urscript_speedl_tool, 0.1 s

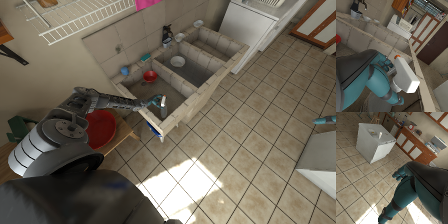R 471 295 78, -2 100 6, 90 4 -43, 96, tips 15 -12 123, 21 106 124, 4 106 125, -13 107 122. L -38 818 448, 88 43 -21, -24 1 -97, 79, tips 15 -1 125, 24 -96 126, 6 -93 125, -10 -40 66. Base. Head 45 66. Camera 1693, 0 91 41, 100 0 0

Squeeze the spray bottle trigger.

speedl(in_tool([0.000, 0.000, 0.000, 0.00, 0.00, 0.00]), a=5) # right
rq_move(0) # right
set_thumb([0.000, 0.000, 0.000]) # right
set_index([0.000, 0.000, 0.000]) # right
set_middle([0.000, 0.000, 0.000]) # right
set_ring([0.000, 0.000, 0.000]) # right
speedl(in_tool([0.006, 0.003, 0.003, 0.05, 0.00, 0.00]), a=5) # left
rq_move(54) # left
set_thumb([0.000, 0.000, 0.000]) # left
set_index([0.003, 0.014, 0.002]) # left
set_middle([0.000, 0.000, 0.000]) # left
set_ring([0.000, 0.000, 0.000]) # left
set_base([0.000, 0.000, 0.00])
set_head([0.00, 0.00])
